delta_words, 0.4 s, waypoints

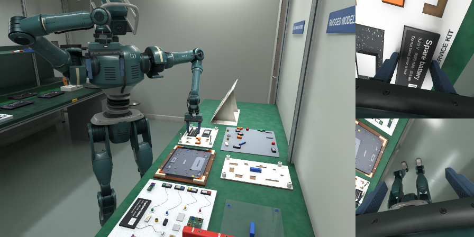R -278 151 978, 0 100 0, -88 0 -48, 110. L 104 595 1496, 0 100 0, -96 0 27, 60. Base. Camera 616, 0 32 95, 100 0 0

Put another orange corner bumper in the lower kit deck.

R right 0 L right 2 up 4 ccw 1 open 11 B500500500
